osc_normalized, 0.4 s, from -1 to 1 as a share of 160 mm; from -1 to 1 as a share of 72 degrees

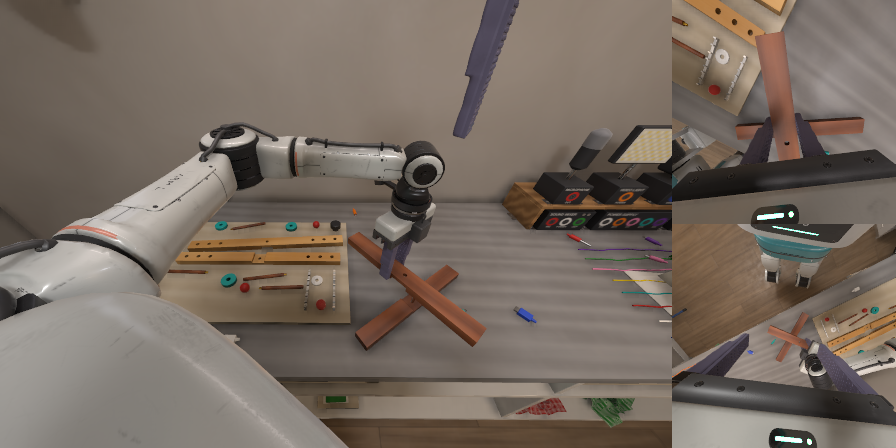R 373 7 474, 0 0 -100, 0 100 0, 128. L 491 138 111, -1 1 -100, 96 -26 -1, 39. Base. Head 36 40. Camera 139 49 530, 62 44 -64, 58 -81 0

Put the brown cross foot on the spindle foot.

[0.000, 0.000, 0.000, 0.000, 0.000, 0.000, -1.00, 0.139, -0.172, 0.000, -0.006, 0.000, -0.049, 0.54, 0.000, 0.000, 0.000, 0.000, 0.000]
